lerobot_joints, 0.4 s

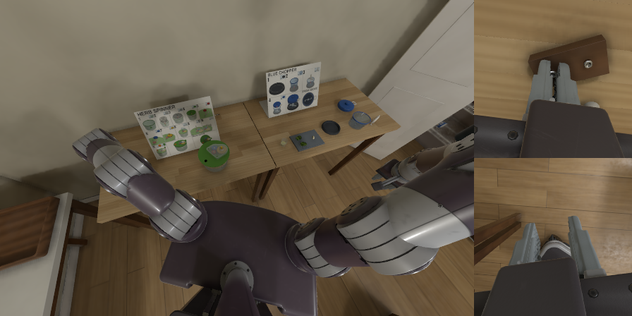R joints 46 9 17 115 0 18 0, 336 -476 316, 23 -25 -94, -72 -70 1, 34. L joints 65 55 34 72 0 19 140, 232 562 28, 0 0 -100, -43 90 0, 8. Torso joints 891. Base. Camera 7 14 871, 50 10 -86, 20 -98 0
{"right_j1.pos": 46.1, "right_j2.pos": 9.5, "right_j3.pos": 17.1, "right_j4.pos": 115.2, "right_j5.pos": -0.4, "right_j6.pos": 18.3, "right_j7.pos": -0.1, "right_grip.pos": 36, "left_j1.pos": 65.3, "left_j2.pos": 54.6, "left_j3.pos": 34.1, "left_j4.pos": 72.1, "left_j5.pos": 0.0, "left_j6.pos": 19.4, "left_j7.pos": 140.2, "left_grip.pos": 8, "t1.pos": 891.5, "forward.pos": 0.0, "left.pos": 0.0, "turn_left.pos": 0.0}

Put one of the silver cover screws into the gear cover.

{"right_j1.pos": 46.2, "right_j2.pos": 9.5, "right_j3.pos": 17.1, "right_j4.pos": 115.2, "right_j5.pos": -0.4, "right_j6.pos": 18.3, "right_j7.pos": -0.3, "right_grip.pos": 36, "left_j1.pos": 64.9, "left_j2.pos": 50.0, "left_j3.pos": 34.3, "left_j4.pos": 75.3, "left_j5.pos": 0.0, "left_j6.pos": 20.6, "left_j7.pos": 140.5, "left_grip.pos": 0, "t1.pos": 891.4, "forward.pos": 0.0, "left.pos": 0.0, "turn_left.pos": 0.0}
